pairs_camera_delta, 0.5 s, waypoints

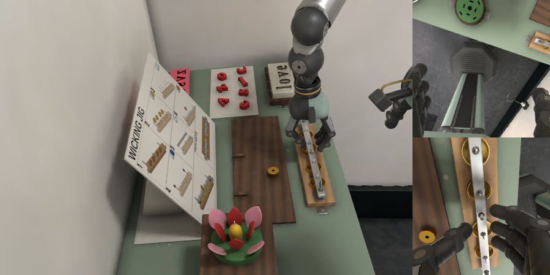R 260 9 1079, 19 77 61, 98 -13 -14, 21, tips 0 -20 144, 23 19 146, 0 19 146, -23 19 146. L 321 17 655, 12 77 63, -22 -60 77, 126, tips 0 76 145, 23 -74 147, 0 -74 147, -23 -74 147. Base. Camera 800, -12 -77 -63

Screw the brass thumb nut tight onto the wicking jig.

R: position x=-15 y=-23 z=-24 rotation rx=+1.0 ry=-1.9 rz=+2.1 grip=+2 thumb thumb_x=+0 thumb_y=-2 thumb_z=+1 index index_x=+0 index_y=+0 index_z=+0 middle middle_x=+0 middle_y=+0 middle_z=+0 ring ring_x=+0 ring_y=+0 ring_z=+0 | L: position x=+0 y=+0 z=+0 | base forward=+0 left=+0 turn_left=+0.0
